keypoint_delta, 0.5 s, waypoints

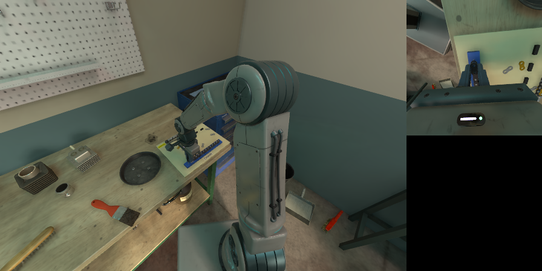R -68 581 436, 0 100 1, -68 0 73, 14. Base. Camera 642, 0 70 72, 100 0 0

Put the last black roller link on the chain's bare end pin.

R500513500489499511509499490 B500500500
